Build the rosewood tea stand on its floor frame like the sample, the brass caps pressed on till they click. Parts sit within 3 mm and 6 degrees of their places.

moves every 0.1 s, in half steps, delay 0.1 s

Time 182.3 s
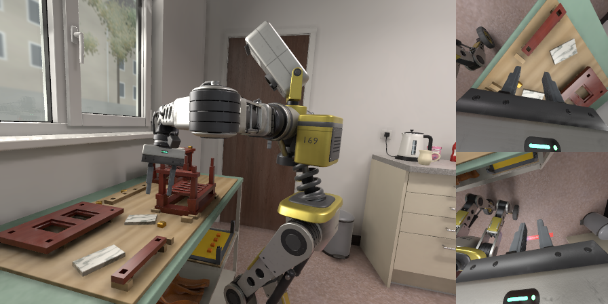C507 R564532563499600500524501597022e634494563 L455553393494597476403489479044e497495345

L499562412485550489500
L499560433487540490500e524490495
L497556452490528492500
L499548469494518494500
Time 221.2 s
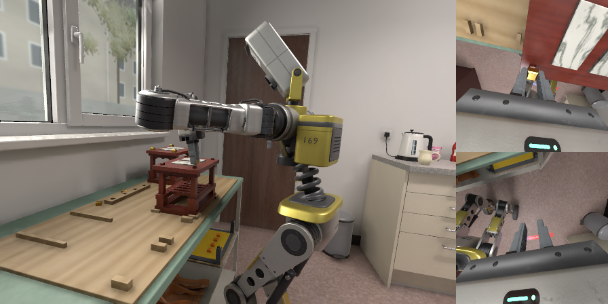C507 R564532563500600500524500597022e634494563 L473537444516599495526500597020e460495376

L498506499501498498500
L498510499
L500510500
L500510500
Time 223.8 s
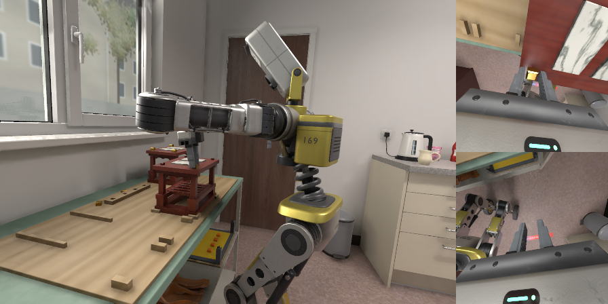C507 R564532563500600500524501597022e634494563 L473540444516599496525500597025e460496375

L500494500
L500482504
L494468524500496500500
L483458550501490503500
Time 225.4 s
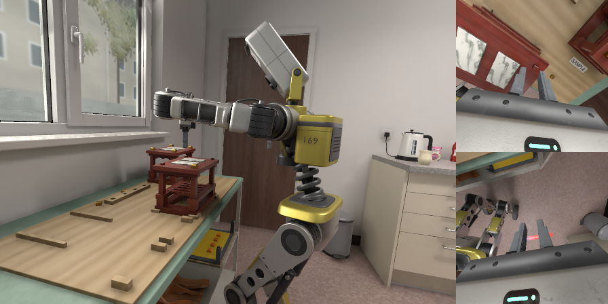C507 R564532563500600500524500597022e634494563 L453530501500600499487501599025e451488430

hold
hold
hold
B500500499
B500500498
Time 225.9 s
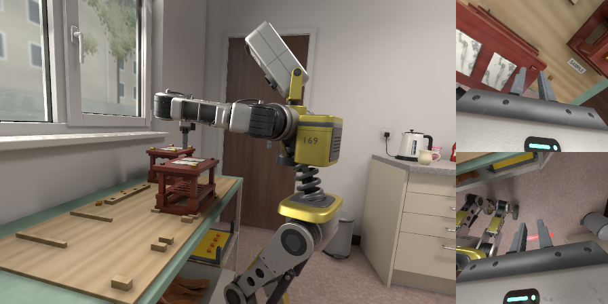C507 R564532563500600500524501597022e634494563 L453532502500600500486500599025e451488431

B500500495
B500500493
B500500490
B500500488
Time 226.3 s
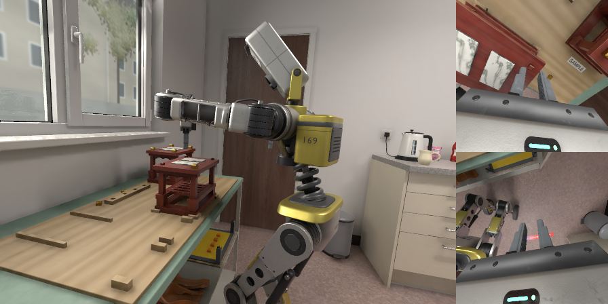C507 R566532563500600500526501596022e636494562 L454532504500600500488500599025e451488433

B500500486
B500500485
B500500484
B500500483
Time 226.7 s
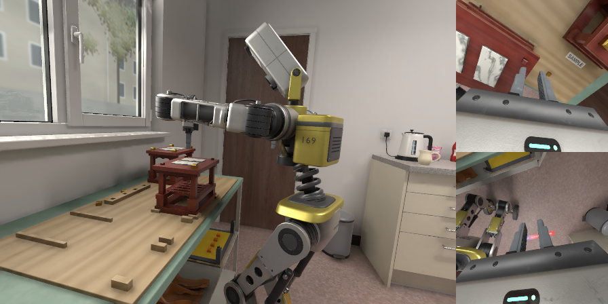C507 R570532563499600500530501595022e640494559 L456532508500600500492500600025e450488437

B500500483
B500500483
B500500484
B500500485
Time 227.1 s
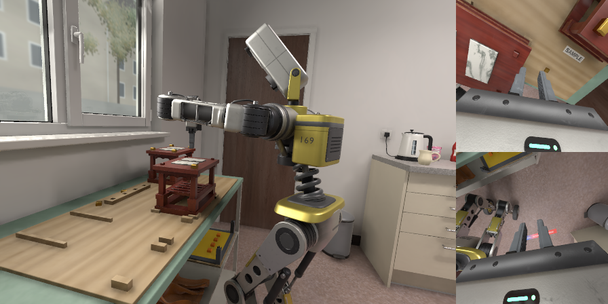C507 R576532563499600500535501594022e645494556 L459532514500600500497500600025e450488443

B500500486
B500500487
B500500489
B500500492
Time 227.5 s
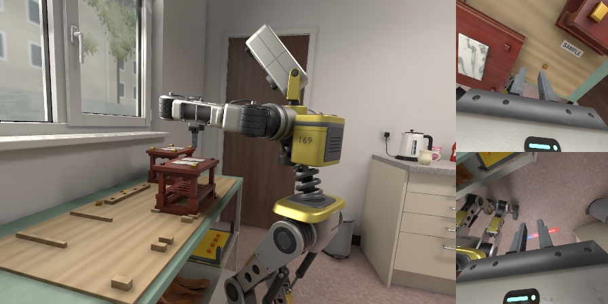C507 R581532562499600500538501592022e650494552 L462532519500600500501500600025e450488448

B500500494
hold
hold
B500500498
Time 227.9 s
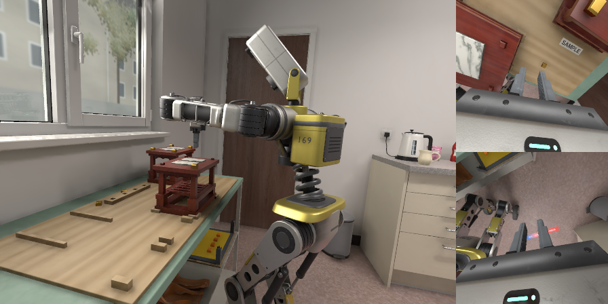C507 R582532562499600500540501592022e652494551 L463532520500600500502500600025e450488450

B500500496
B500500493
B500500491
B500500489
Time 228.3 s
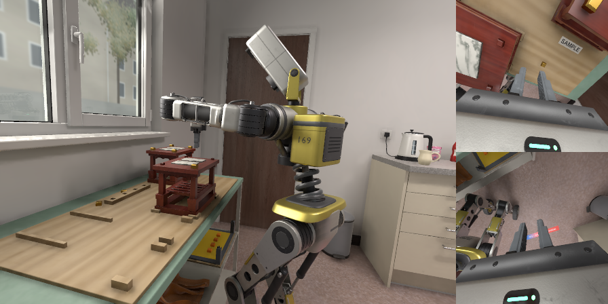C507 R584532562499600500541500591022e653494550 L464532522500600500504500600025e450488451

B500500488
B500500486
B500500484
B500500483
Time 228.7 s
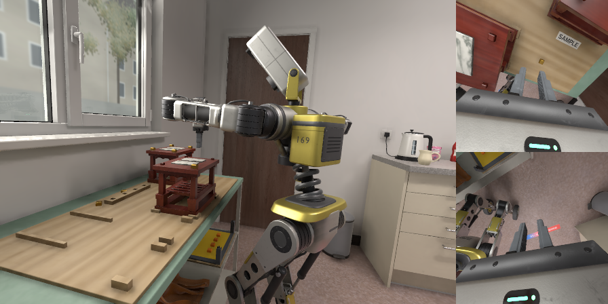C507 R588532561499600500545500589022e656494547 L467532526500600500508500600025e450488456

B500500483
B500500483
B500500483
B500500483
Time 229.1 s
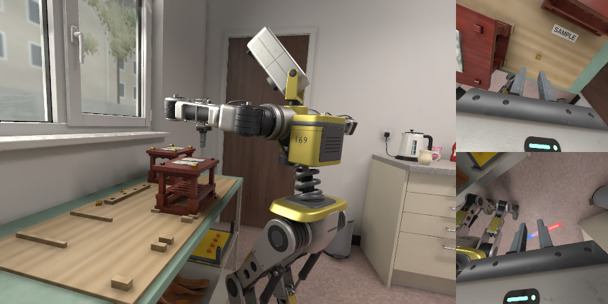C507 R594532560499600500549501587022e661494542 L471532531500600500513500599025e450488462

B500500484
B500500485
B500500486
B500500487
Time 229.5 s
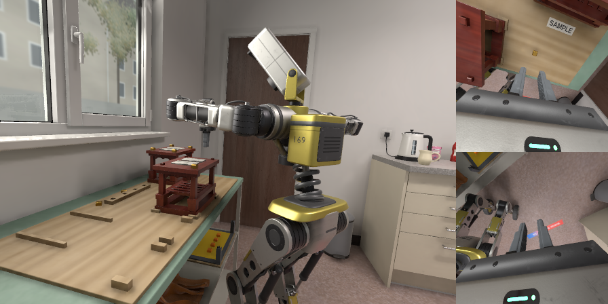C507 R599532559499600500553501585022e666494537 L475532535500600500517500598025e451488467

B500500489
B500500492
B500500494
B500500496
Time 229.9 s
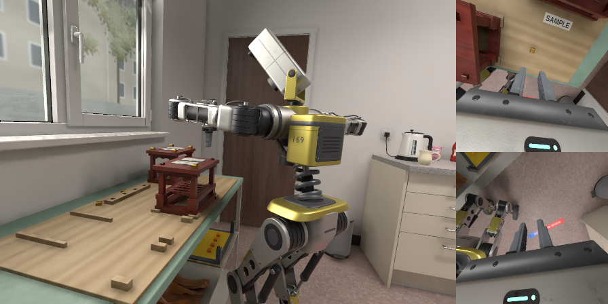C507 R602532558499600500556501583022e668494534 L477532538500600500520500598025e452488471

hold
hold
hold
L500496500500500500510
L500494500
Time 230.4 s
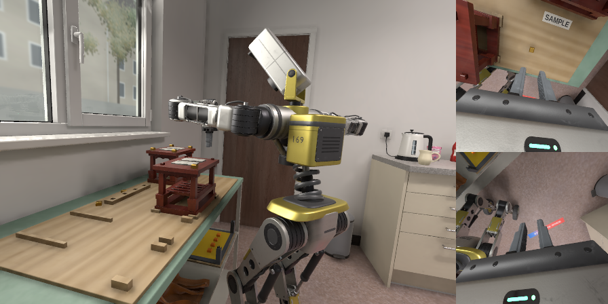C507 R603532557499600500556501583022e669494533 L478532538500600500521500598025e452488472

L500502500
L500518500
L500546500
L500570500
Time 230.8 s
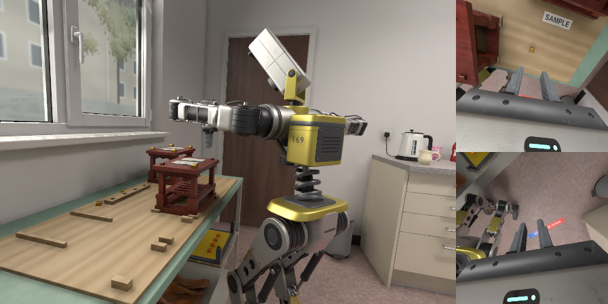C507 R603532557499600500556501583022e669494533 L478534538500600500521500598035e452489472

L500598500
L500616500
L501624498e501554498
L501618498e505548503
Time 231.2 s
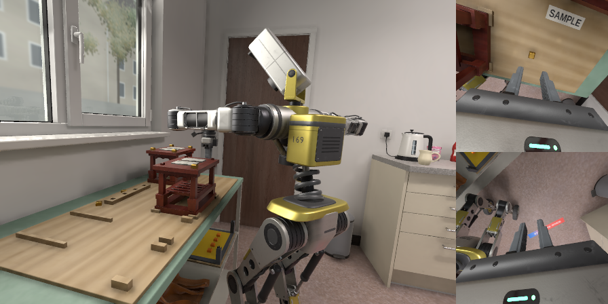C507 R603532557499600500556501583022e669494533 L478555538500600500521500598035e451499472

L503602499e506542501
L502582501
L500558500
L498538499
